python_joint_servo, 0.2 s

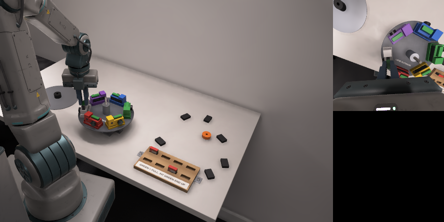R joints -64 16 -56 129 18 44 -21, 412 84 123, 0 -2 -100, 28 -96 2, 9. Torso joints 486. Camera -363 -355 759, 78 14 -61, 23 -97 8
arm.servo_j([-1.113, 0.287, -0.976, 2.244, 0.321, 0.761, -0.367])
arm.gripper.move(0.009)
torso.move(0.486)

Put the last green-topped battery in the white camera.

arm.servo_j([-1.096, 0.299, -0.961, 2.252, 0.341, 0.746, -0.386])
arm.gripper.move(0.000)
